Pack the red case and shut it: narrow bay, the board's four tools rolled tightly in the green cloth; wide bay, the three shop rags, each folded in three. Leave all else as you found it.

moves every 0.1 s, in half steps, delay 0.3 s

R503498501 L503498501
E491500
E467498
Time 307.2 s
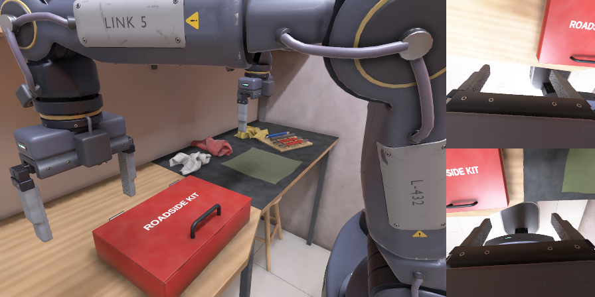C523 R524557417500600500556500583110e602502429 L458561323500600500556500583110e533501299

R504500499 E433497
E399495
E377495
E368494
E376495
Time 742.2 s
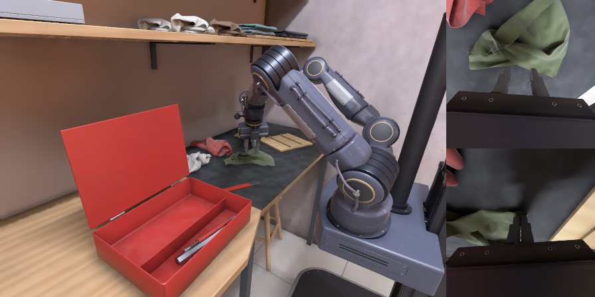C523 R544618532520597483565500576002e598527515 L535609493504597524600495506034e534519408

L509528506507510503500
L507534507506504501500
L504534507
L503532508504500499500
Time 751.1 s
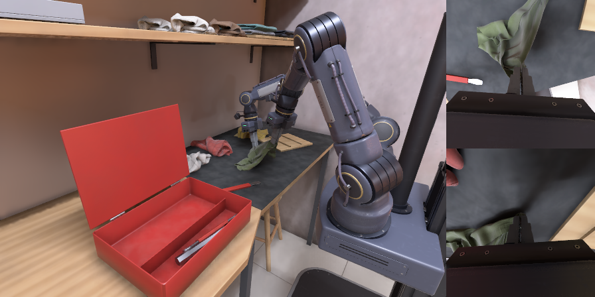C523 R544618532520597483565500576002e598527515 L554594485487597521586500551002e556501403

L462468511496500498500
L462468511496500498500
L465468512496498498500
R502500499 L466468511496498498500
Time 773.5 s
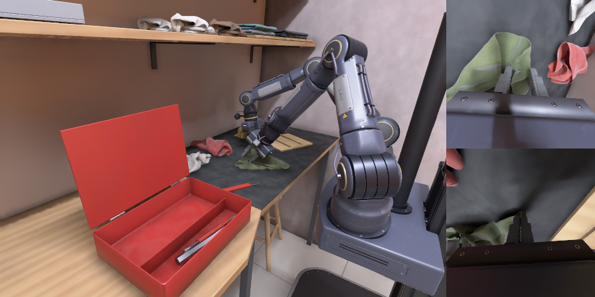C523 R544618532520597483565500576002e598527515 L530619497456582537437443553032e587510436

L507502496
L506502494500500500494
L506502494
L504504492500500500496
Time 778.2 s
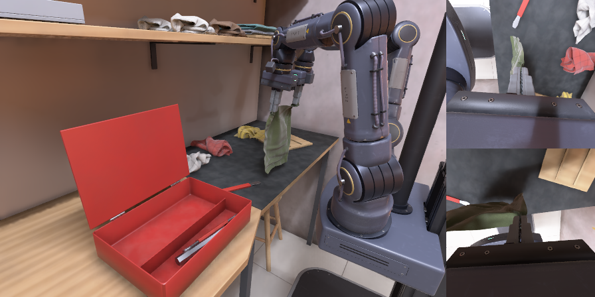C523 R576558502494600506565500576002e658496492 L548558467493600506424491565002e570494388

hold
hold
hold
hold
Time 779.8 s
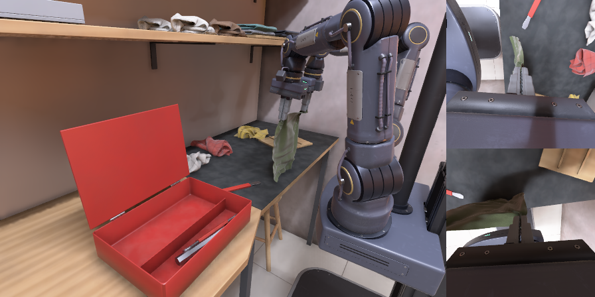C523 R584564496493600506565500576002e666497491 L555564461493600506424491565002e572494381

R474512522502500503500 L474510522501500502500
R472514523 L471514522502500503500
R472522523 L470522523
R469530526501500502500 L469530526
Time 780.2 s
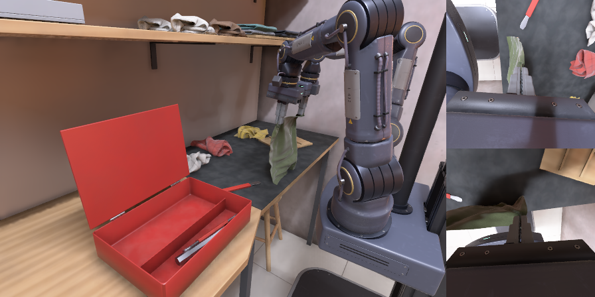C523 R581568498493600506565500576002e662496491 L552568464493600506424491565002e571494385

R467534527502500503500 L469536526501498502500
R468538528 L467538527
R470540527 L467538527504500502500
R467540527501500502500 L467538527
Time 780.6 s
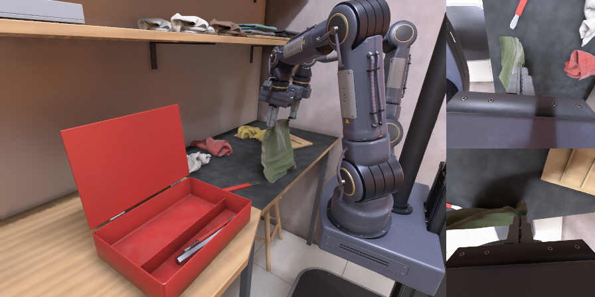C523 R575573504492599506565500576002e655496493 L546573469492599507424489565002e569495392

R467538527504500502500 L467538527
R467536527 L467538527501500502500
R469538526501500502500 L467538527
R469538526 L469538526500500500500
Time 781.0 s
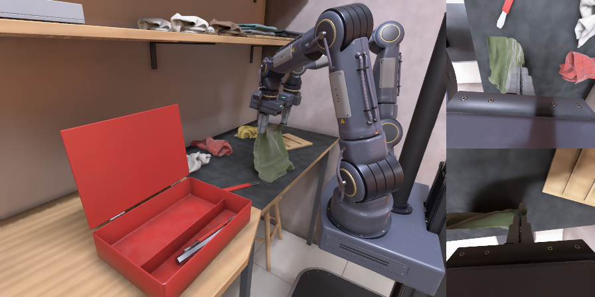C523 R568581510491599507565500576002e646496495 L538581475491599508424488564002e566497400

R469538526499500498500 L471538525498500497500
R472536523497500495500 L471536525497500495500
R472536523493500493500 L472536523496500493500
R474536522493500493500 L474536522493500493500
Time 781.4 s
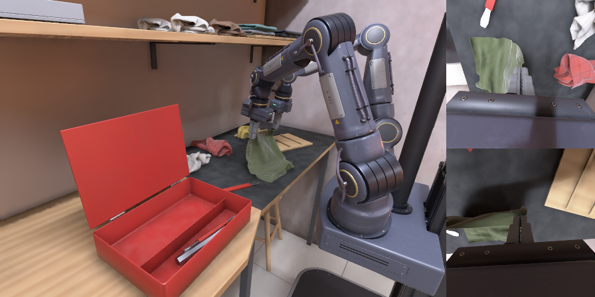C523 R561590516490599508565500576002e636498498 L531590481491599508424487564002e562501409

R473536521493500493500 L474536522493500493500
R473536521493500493500 L474536522492500491500
R474536522494500492500 L473536521493500490500
R474536522494500492500 L473536521493500490500
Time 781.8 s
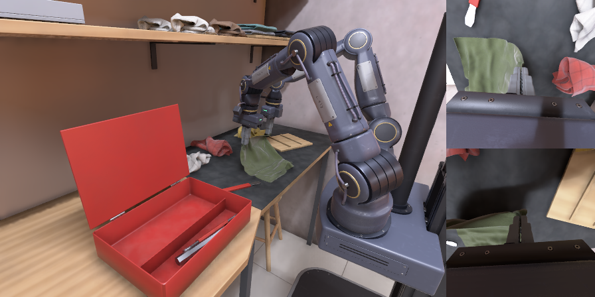C523 R555598521495600504565500576002e625502502 L525598486495600504424493564002e556507418

R476532518492500491500 L475534520494500492500
R478532517492500491500 L479532519492500491500
R481528515492500491500 L481528515492500491500
R483526514493500490500 L483526514492500491500
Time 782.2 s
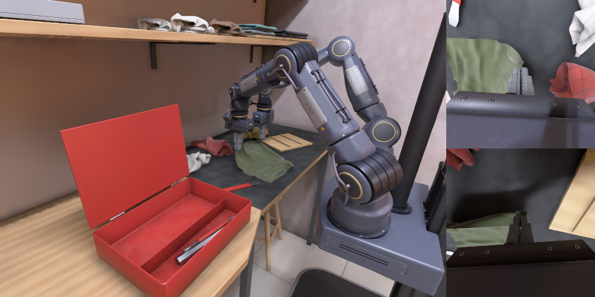C523 R549606526502600499565500576002e614509506 L519606491502600499424502565002e550516427

R485524513493500490500 L485524513493500490500
R485524513491500489500 L486524512492500488500
R485524513491500489500 L485526510491500489500
R485524513492500491500 L485526513491500489500
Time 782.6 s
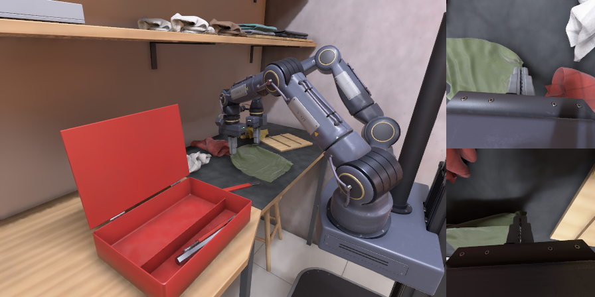C523 R544612530509599493565500576002e605517511 L515612495508599493424511564002e545526435

R488522511494500492500 L486522512492500491500
R489520509494500492500 L488518508493500493500
R492514506496500493500 L492514506497500495500
R493512504497500495500 L493512504497500495500
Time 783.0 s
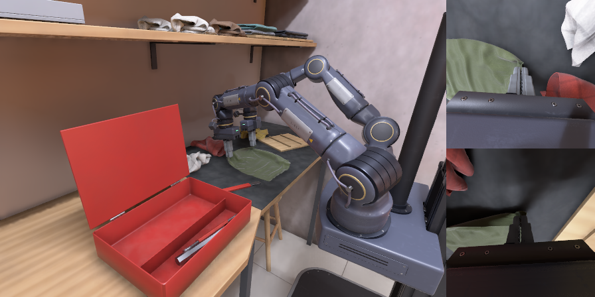C523 R541617533516598486565500576002e597526514 L511617498516598486425521563002e541539441

L498506501
hold
hold
L501500497
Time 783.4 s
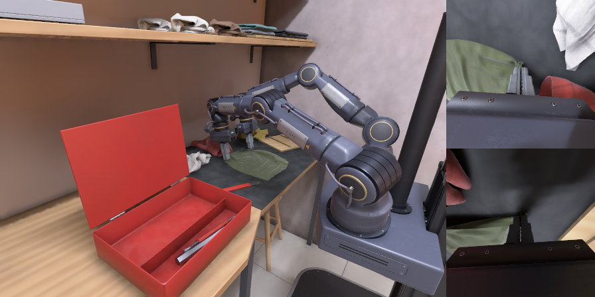C523 R539621535521596483565500576002e593533515 L509621500521596483426527562002e540550445

hold
hold
hold
hold
hold
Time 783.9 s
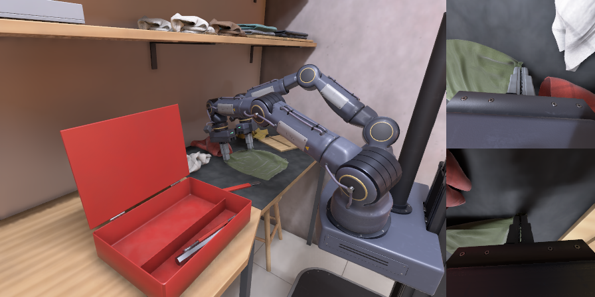C523 R539621535521596483565500576002e592534515 L509621500521596482427527562002e540552446

L502498496
hold
hold
hold
R500500500500500500510 L501500497500500500510
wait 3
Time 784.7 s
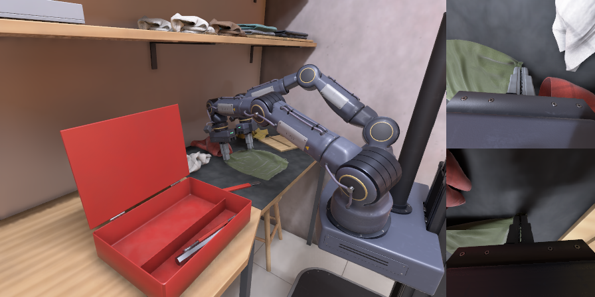C523 R539621535521596482565500576002e592534515 L509621500521596482427527562002e540551446

L503498498
hold
R502498496500500500511 L503496498500500500512
L501498497
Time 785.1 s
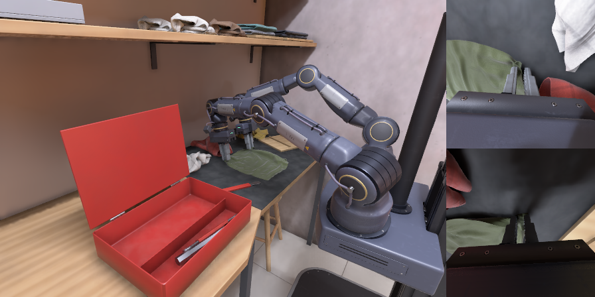C523 R538621535521596482565500576012e592534516 L509622500521596482427527562012e540551446

hold
hold
hold
hold
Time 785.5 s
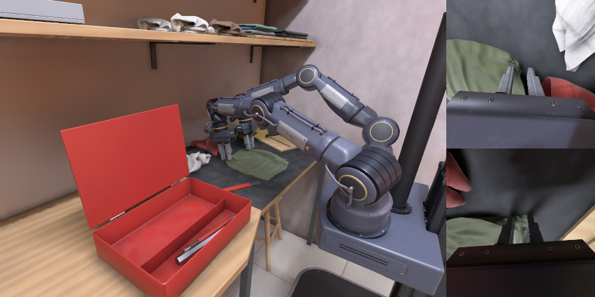C523 R539622535521596482565500576023e592534516 L509621500521596482427528562024e540551446

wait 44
R500494500 L502492499
R500484500 L502480499
R500474500 L499472498
R500470500 L499468498
R503470498502500503503 L504468492503500505503
R513472491506500508500 L512468482509500511500
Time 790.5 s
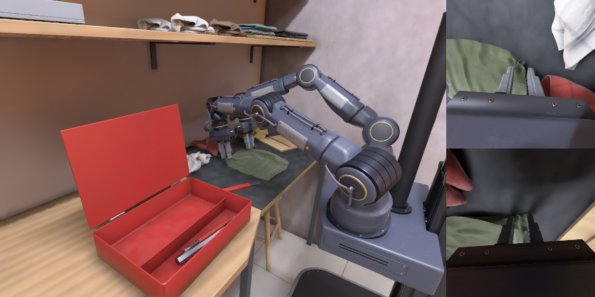C523 R538620535522596482565500576023e592534515 L509619500521596482427528562024e540551446

R523468487511500512505 L519466471513500515505
R530464484513500515500 L524462464517502518500
R538462482517500518500 L526460461518502519500
R542464479518500519500 L530464458518508519500e529408428
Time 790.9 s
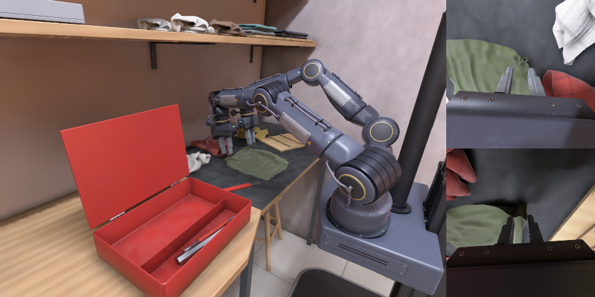C523 R540614534518597485565500576024e595529514 L510613498516598486425521563029e541542443

R539468476516500520500 L531472460515514519500
R535480477513500515500 L531486467511524512500
R532490476509500511503 L530496470507532510503
R529498478508500509500 L530504473504536507500
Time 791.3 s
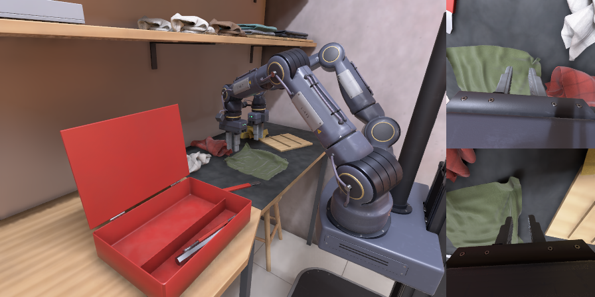C523 R548607531505600496565500576028e609514509 L516605491502600498426503568029e547519428

R526500478506500508500 L529504475504536507500
R526502478504500507500 L528504474503536508500
R525504476506500506500 L529504475503536508500
R525504476506500506500 L529504475503538508500
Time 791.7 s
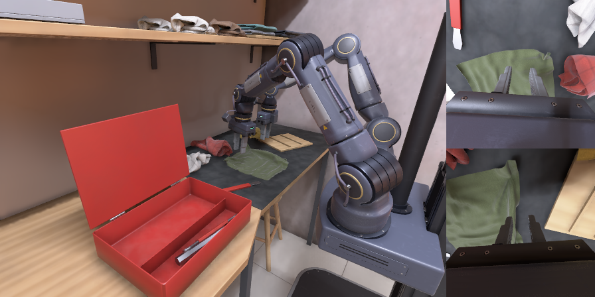C523 R554605526496600504565500576028e619506505 L522605485495600504444494582032e551510419

R523504477504500507504 L528504474501538509500
R523504477504500507500 L528504474502536511500
R525504476506500506500 L529504475502536511500
R525504476506500506500 L529504475499536510500
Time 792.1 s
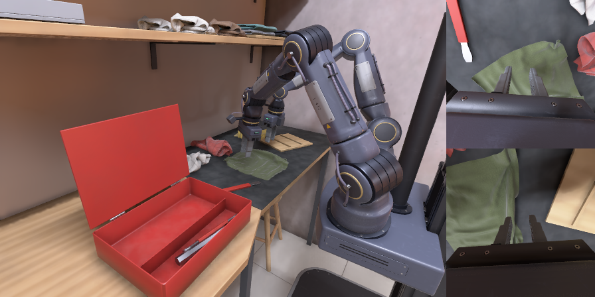C523 R559606522492599507565500576032e625502502 L527606480491599508468489594032e553506413

R524504479504500507500 L529504475499536510500
R524504479504500507500 L529504475499536510500
R525504476506500506500 L531504474499536510500
R525504476507500507500 L529504475499536513500
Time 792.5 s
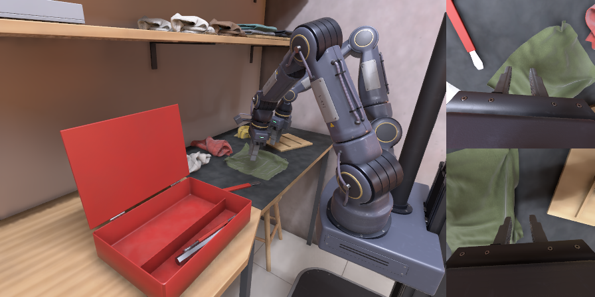C523 R564607517487599511565500576032e630500499 L533607475486598512495488599032e556503408

R526504478506500508500 L529506475499536513500
R526504478504500507500 L529504475498536511500
R523504477506500506500 L528504474498536511503
R523504477506500506500 L528504474497536514500
